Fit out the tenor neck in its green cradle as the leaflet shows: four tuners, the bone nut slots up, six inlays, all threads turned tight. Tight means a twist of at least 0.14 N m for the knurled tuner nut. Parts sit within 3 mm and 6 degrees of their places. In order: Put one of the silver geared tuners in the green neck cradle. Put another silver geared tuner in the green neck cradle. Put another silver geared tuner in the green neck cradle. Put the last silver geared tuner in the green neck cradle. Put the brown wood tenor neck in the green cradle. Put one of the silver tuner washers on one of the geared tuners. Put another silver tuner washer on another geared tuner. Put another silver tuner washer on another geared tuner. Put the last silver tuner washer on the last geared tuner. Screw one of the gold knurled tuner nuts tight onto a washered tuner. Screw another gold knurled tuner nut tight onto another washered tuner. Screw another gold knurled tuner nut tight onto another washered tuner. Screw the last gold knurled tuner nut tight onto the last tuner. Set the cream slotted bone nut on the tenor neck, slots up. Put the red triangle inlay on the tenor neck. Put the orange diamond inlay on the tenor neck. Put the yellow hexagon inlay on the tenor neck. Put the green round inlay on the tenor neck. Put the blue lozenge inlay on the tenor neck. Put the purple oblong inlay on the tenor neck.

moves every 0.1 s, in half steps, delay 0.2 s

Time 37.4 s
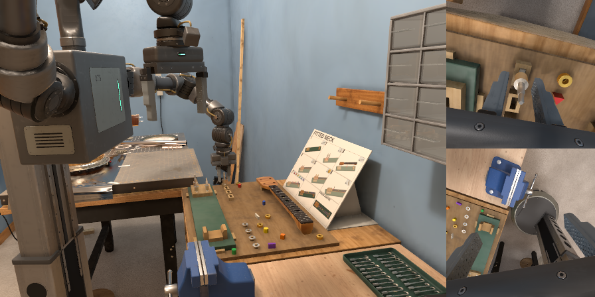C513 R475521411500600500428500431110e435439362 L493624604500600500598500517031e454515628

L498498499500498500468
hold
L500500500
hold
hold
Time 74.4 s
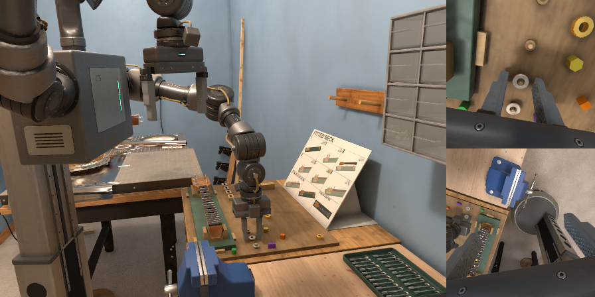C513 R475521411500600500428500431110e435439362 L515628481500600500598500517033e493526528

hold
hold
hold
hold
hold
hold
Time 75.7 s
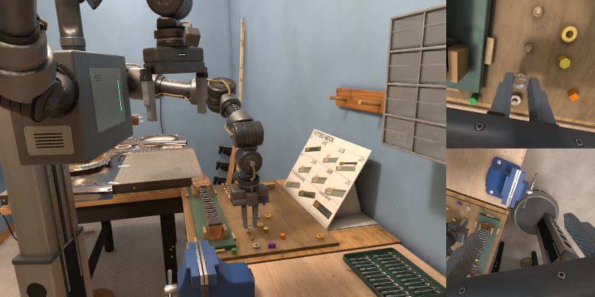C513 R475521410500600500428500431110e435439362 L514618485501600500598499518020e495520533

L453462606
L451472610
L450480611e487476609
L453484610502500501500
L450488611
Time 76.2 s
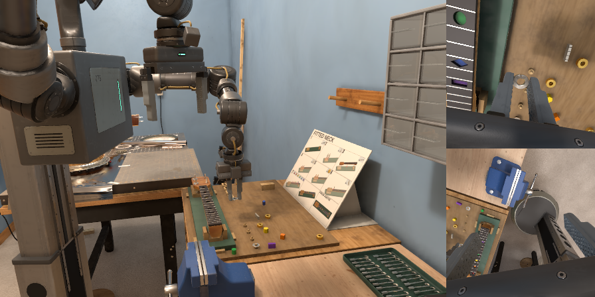C513 R475521411500600500428500431110e435439362 L502606511501600499598499517020e497509562

L450492611
L452498612
L453500610e447494605
L453502610e438494604
L451502610e427498605
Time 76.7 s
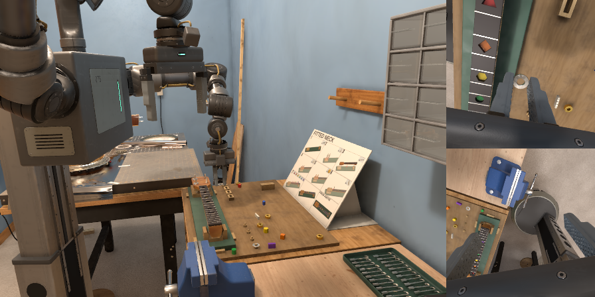C513 R475521411500600500428500431110e435439362 L490604540501600500598499517020e488506591

L452506608e417506602
L455508601e416504591
L465510579
L479510550
L490510522
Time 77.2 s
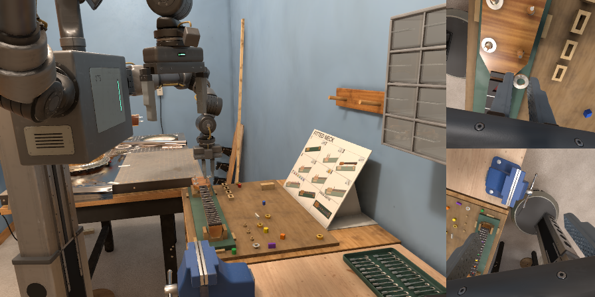C513 R475521411500600500428500431110e435439362 L477605568500600500598500518020e468506618

L497504505
hold
hold
hold
L500500500
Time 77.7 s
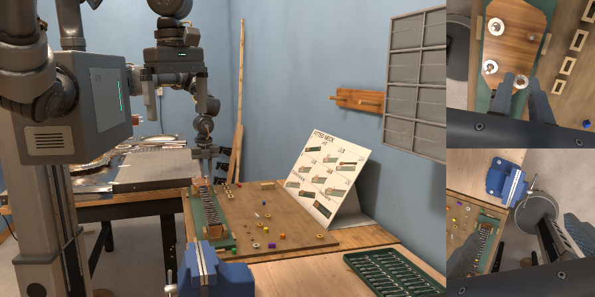C513 R476521410500600500428500431110e435439362 L475607572500600500598500517020e461507623

hold
hold
hold
hold
L500502500
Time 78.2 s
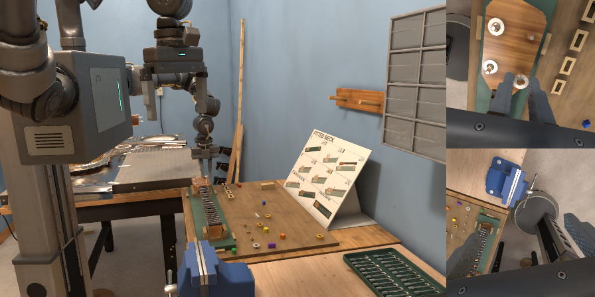C513 R475521411500600500428500431110e435439362 L475607572500600500598500518020e461507623

L500506500
L500508500
L500510500
L500510500
L498510499
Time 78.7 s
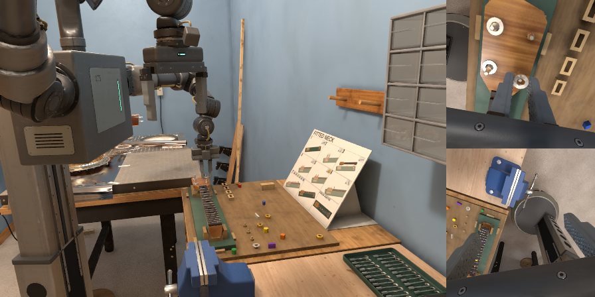C513 R475521411500600500428500431110e435439362 L476608572500600500598500518020e462508623

L500510500
L500510500
L500510500
L500510500
L500510500
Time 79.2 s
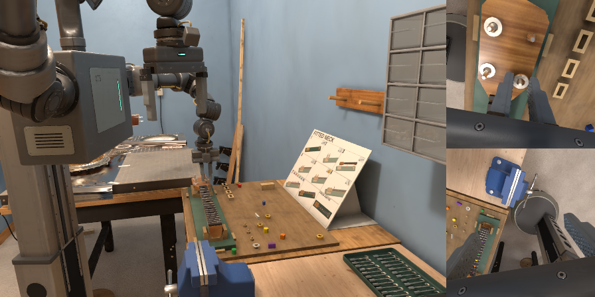C513 R475521411500600500428500431110e435439362 L476611572500600500598500517020e462509623

L500508500
L500506500
hold
hold
hold
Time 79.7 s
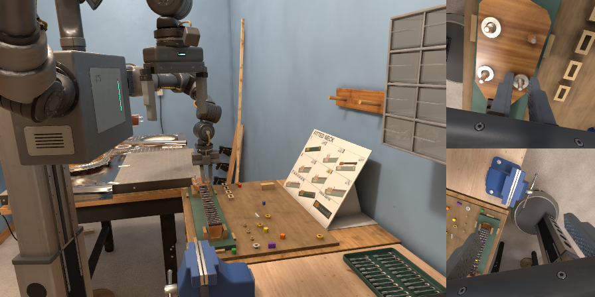C513 R475521411500600500428500431110e435439362 L476613572500600500598500517020e462511622

L500500500500500500510
L500500500500500500508
hold
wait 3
L498478499
L499452497
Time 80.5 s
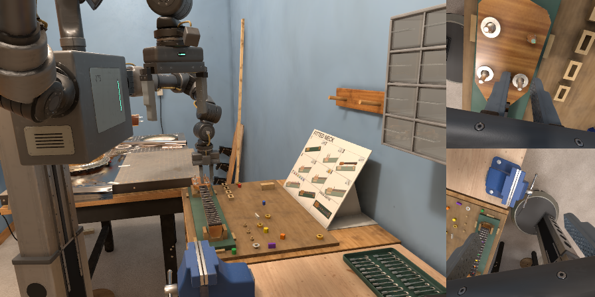C513 R475521411500600500428500431110e435439362 L476613572500600500598500517028e462511622

L506426487
L510410474500500500505e516440485
L521412446e542434462
L531426420
L539452401
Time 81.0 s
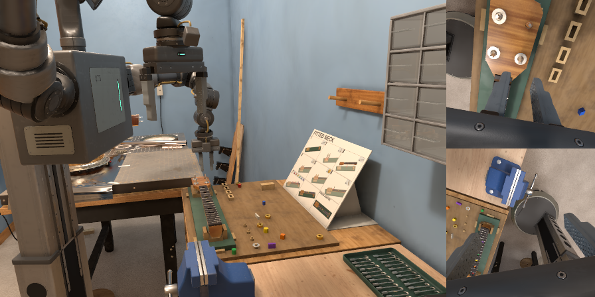C513 R475521411500600500428500431110e435439362 L477599570501600500598499518028e463502622

L544472391
L546490387
L546502387e568494386
L543512388e559502387
L543518388e551512387
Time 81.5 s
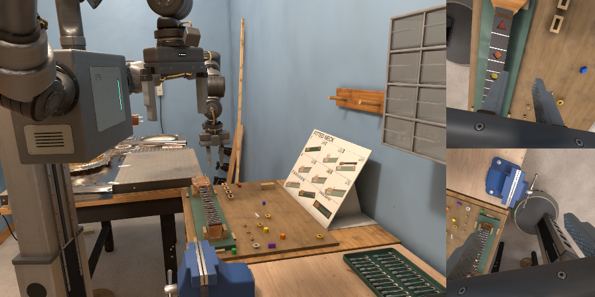C513 R476521411500600500428500431110e435439362 L487587544500600500598500518033e482493599

L545526389e542522391
L544532391e533528392
L544538392e526532388
L543540394
L542544396
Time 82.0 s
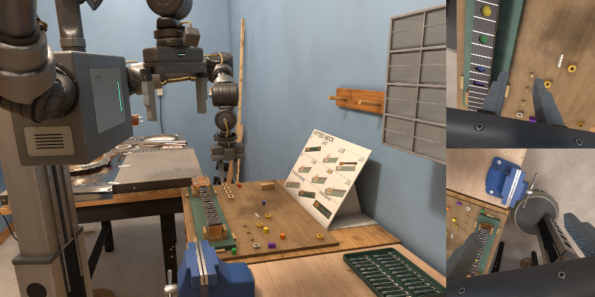C513 R475521411500600500427500431110e435439362 L500594512500600500598500518033e495497569

L541550398
L542556400
L540560404
L538566409
L535568421
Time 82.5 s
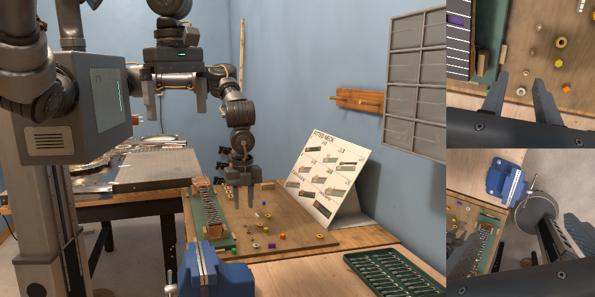C513 R475521411500600500428500431110e435439362 L511607484500600500598500518033e497508539

L524562447e471546420
L515550472
L508528493
hold
L503500504
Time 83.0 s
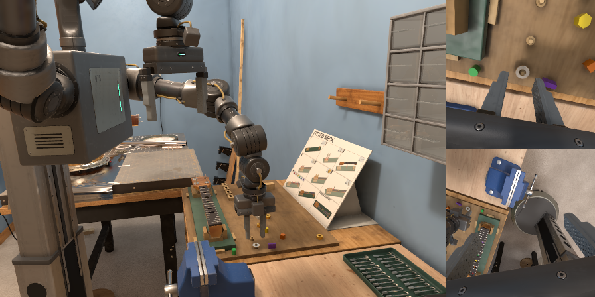C513 R475521410500600500428500431110e435439362 L517622469500600500598500518033e490521515

hold
hold
hold
L500512500
L500524500
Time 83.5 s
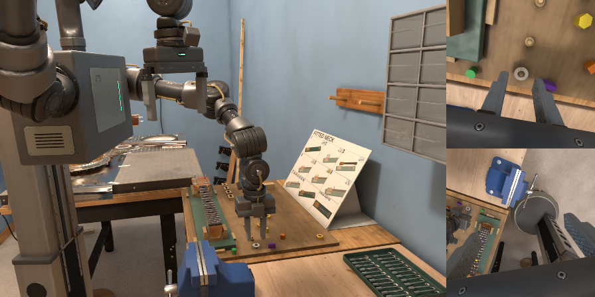C513 R475521411500600500428500431110e435439362 L517622469500600500598500518033e490522515

L500528500
L501526503
L501516503
hold
hold
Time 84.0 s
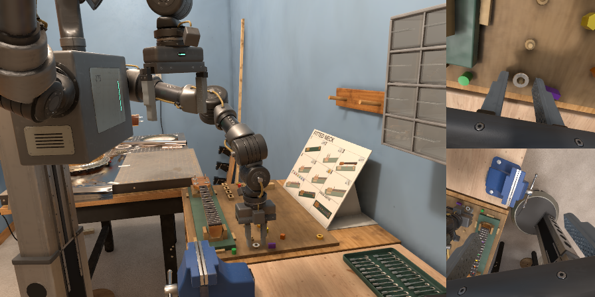C513 R475521411500600500428500431110e435439362 L517628469500600500598500518033e489526513

L498500499500500500467
hold
L500500500
hold
hold
hold
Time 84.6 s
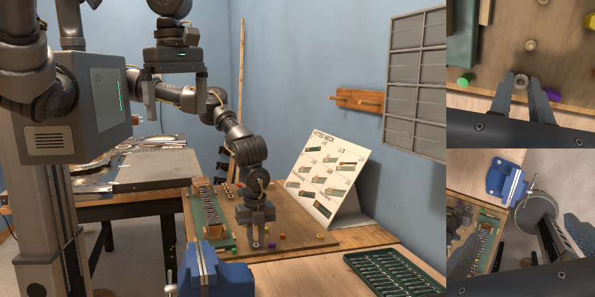C513 R475521411500600500428500431110e435439362 L517629469500600500598500518020e488527513

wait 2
L499476502
L497450507
L489430533
L478422556
L470430583e533434604
L462444599e525444611
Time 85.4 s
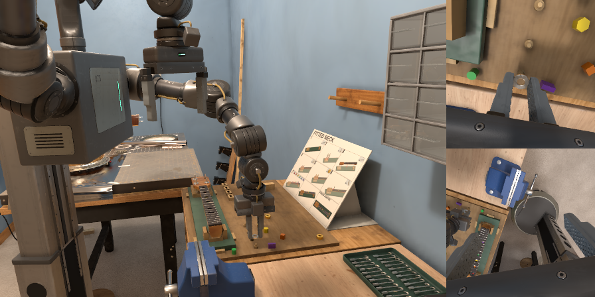C513 R475521410500600500428500431110e435439362 L516620471501600500598499517020e492520519

L459458607
L457466612
L457476612
L456482614
L458486615e483478611
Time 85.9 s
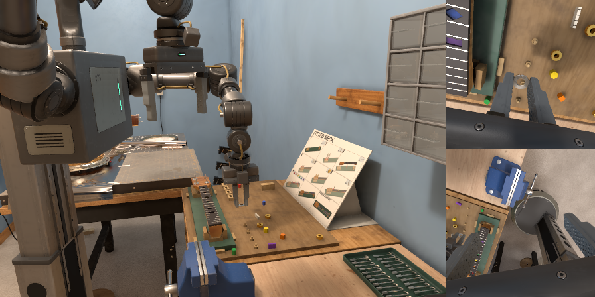C513 R475521411500600500428500431110e435439362 L508606493501600500598499518020e498507549

L458488615
L455492616
L456494614
L456498614
L456500614e444496606
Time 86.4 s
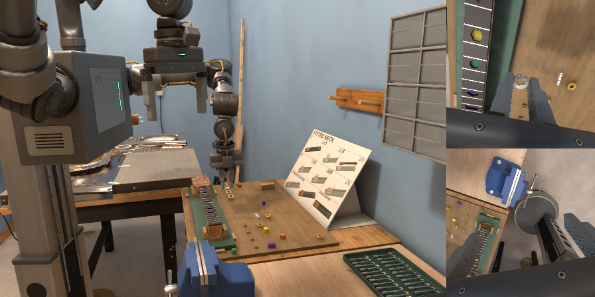C513 R475521411500600500428500431110e435439362 L497602523501600500598499518020e493503579

L456500614e433496606
Re503502499 L458502615e424498606
L457506612e415502602
L459506611
L457514610
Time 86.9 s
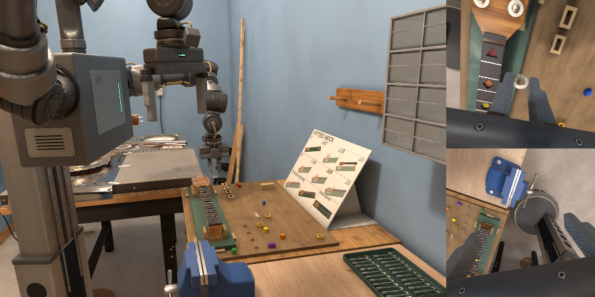C513 R475521411500600500428500431110e435440362 L484602557500600500598500518020e476502609

L462516601
L469518576e417524556
L481520551e445522534
L492514523e475514515
L500504504
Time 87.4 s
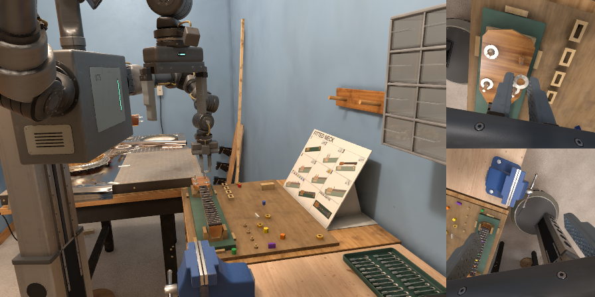C513 R475521411500600500428500431110e435439362 L475604582500600500598500518020e451506631

hold
hold
hold
hold
L499502502
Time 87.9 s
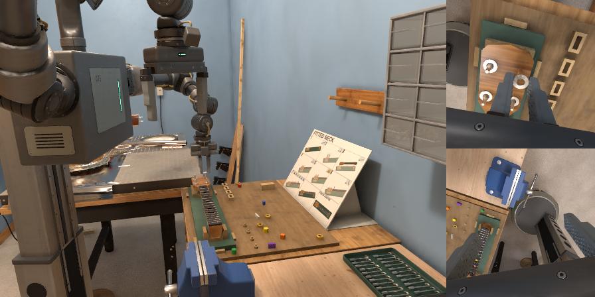C513 R476521411500600500427500431110e435439362 L473607586500600500598500518020e447507632

L500506500
L500510500
L500510500
L498510499
L498510499
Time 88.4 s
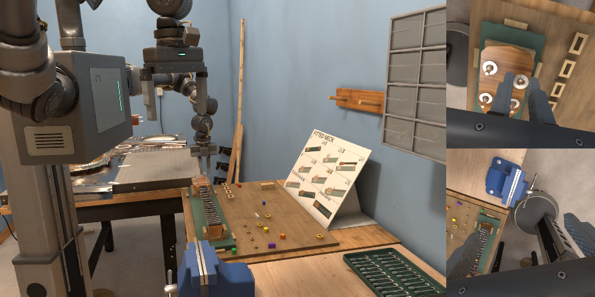C513 R475521411500600500428500431110e435439362 L473608586500600500598500517020e448508632

L500510500
L500508500
L500508500
L500510500
L500510500
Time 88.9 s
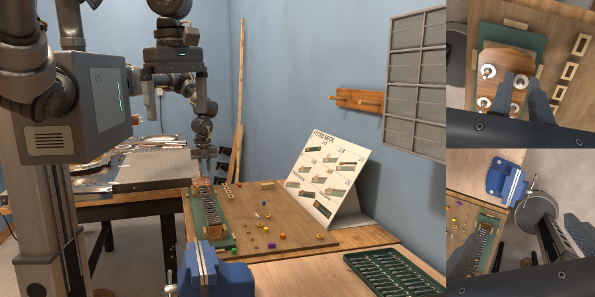C513 R475521411500600500428500431110e435439362 L473610586500600500598500518020e448509632

L500510500
L500508500
hold
hold
hold
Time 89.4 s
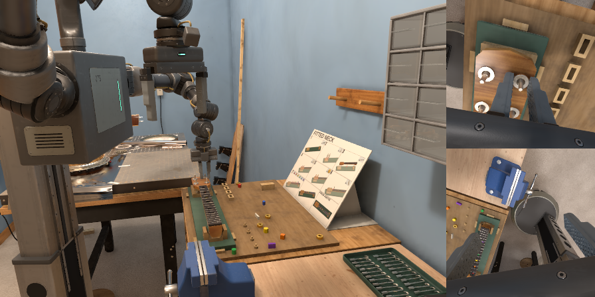C513 R475521411500600500428500431110e435439362 L473613586500600500598500518020e449511631

L500498500500500500510
L500500500500500500508
hold
hold
hold
hold
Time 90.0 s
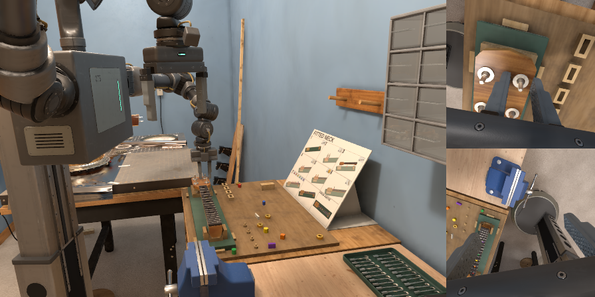C513 R475521411500600500428500431110e435439362 L473613586500600500598500518028e449511631

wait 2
L500478500
L502452501
L510430507500494500500
L524422515500486500503
L549440527500476500500
L573470543501470503500e511478496
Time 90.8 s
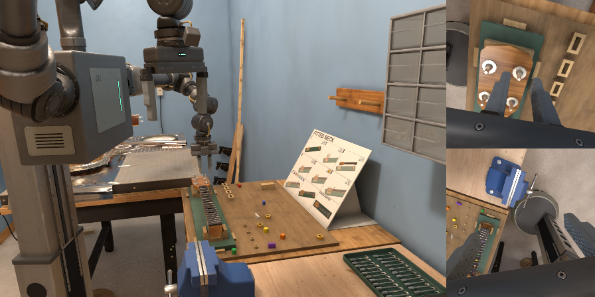C513 R475521411500600500428500431110e435439362 L474604587500600500598500519028e446507633

L586508551501468503500e529492485
L592538554500468500500e539504478
L586560551500470500500e546522473
L580572546501472498500e550532468
L567582540501474498500
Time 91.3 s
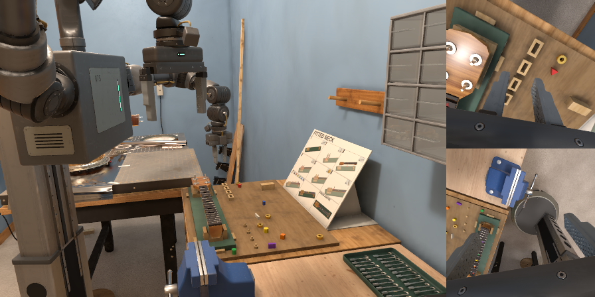C513 R475521411500600500428500431110e435439362 L492600597499600500590501544031e450503631

L555586534501478498500
L535576521501484498500
L517556510501488498500
L507530503
hold
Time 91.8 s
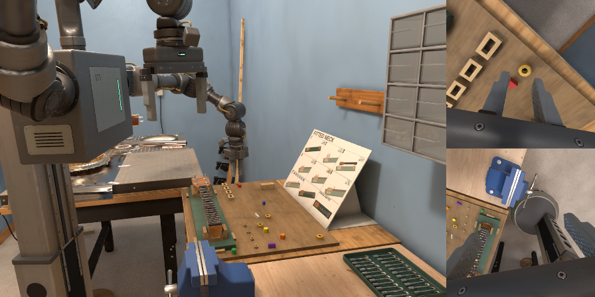C513 R475521411500600500428500431110e436439362 L509620607499600499578501562031e462514622

L498500499
hold
hold
hold
L500512500
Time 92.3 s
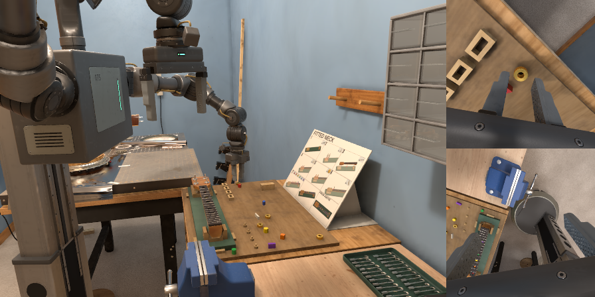C513 R475521411500600500428500431110e436439362 L510624608500600500577500564031e463516621

L497524501
L498528499
L500524500
L500516500
hold
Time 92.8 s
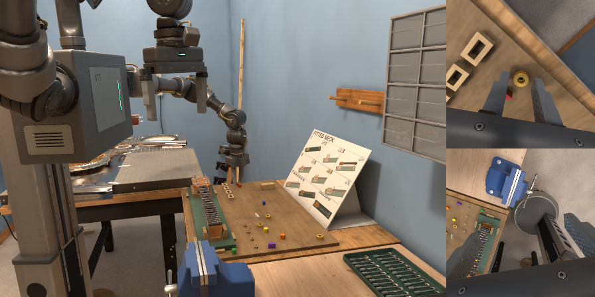C513 R475521411500600500428500431110e436439362 L509627608500600500577500564031e464519620

hold
L500498500500500500469
hold
L500500500
hold
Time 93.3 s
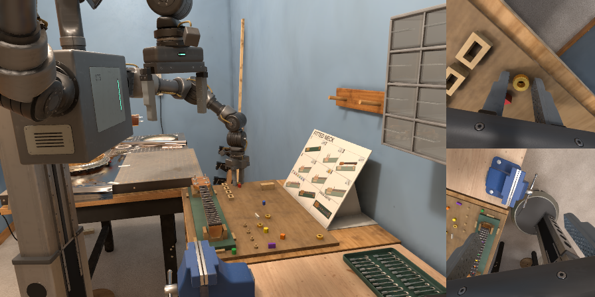C513 R475521411500600500428500431110e436439362 L509630608500600500577500564027e464520619

hold
hold
L496474498500496500500
L490446493500492500500
L473422478500484500500e473452529
L452414460502476501500
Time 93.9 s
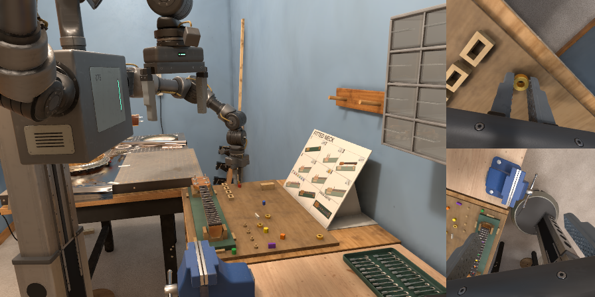C513 R476521411500600500428500431110e436439362 L509628607500600500576500565019e464519620

L435422445500472500500
L424438436499470502500
L415456432499470502500
L412468428499468502500
L411478426499468502500e496496503
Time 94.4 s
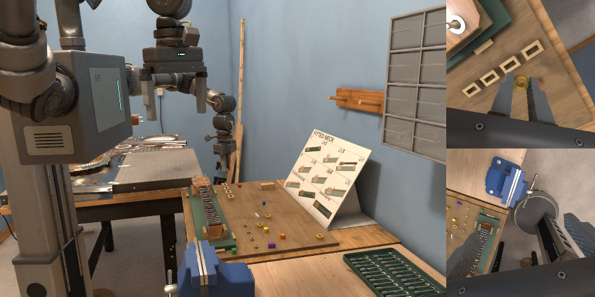C513 R475521411500600500427500431110e435439362 L494607595501600500559499581019e454509628

L411484426499468502500e512494493
L411494426499466502500
L417502433499466502500
L441514452499472502500
L468520474499480502500
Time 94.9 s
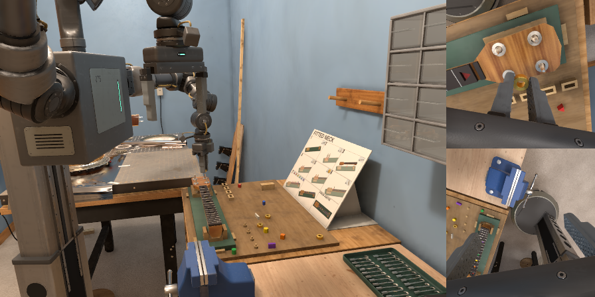C513 R475521411500600500427500431110e435440362 L471603576501600500532499595019e454508628

L485514489
L495506496
hold
hold
hold
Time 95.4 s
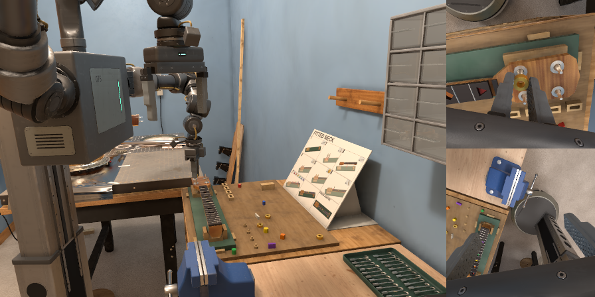C513 R476521411500600500428500431110e435440362 L465606571500600500521500598019e459511625

hold
hold
hold
L500504500
L500508500
L500510500
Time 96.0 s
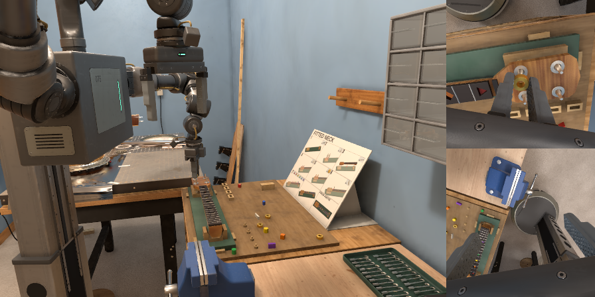C513 R475521411500600500428500431110e435440362 L465606571500600500521500598019e459511625

L500508500
L500508500
L500510500
L499510502
L500510500
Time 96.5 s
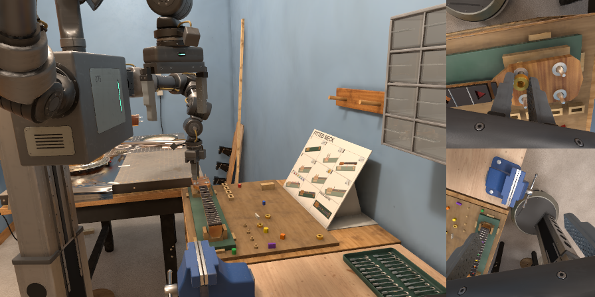C513 R475521411500600500428500431110e435440362 L465608571500600500521500598019e459513625

L500510500
L500510500
hold
hold
L500500500
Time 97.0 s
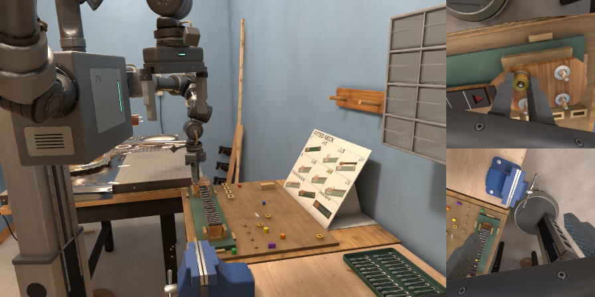C513 R475521411500600500428500431110e435440362 L465611571500600500521500598019e459515625

hold
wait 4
L500500500500546500500
L500500500500592500500
L500500500500612500500
L500500500500612500500e500498504
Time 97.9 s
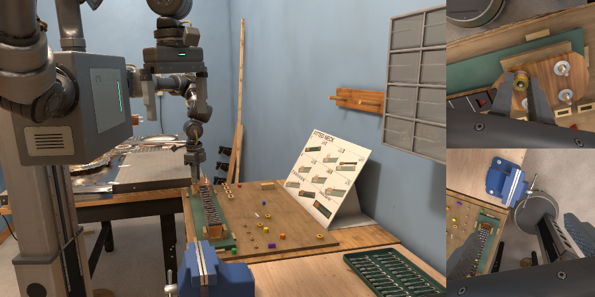C513 R475521411500600500428500431110e435440362 L465611571500600500542500591019e459515625

L500500500500616500500
L500500500501614498500
L500500500501616498500e499502502
L500500500500616500500
L500500500500614500500
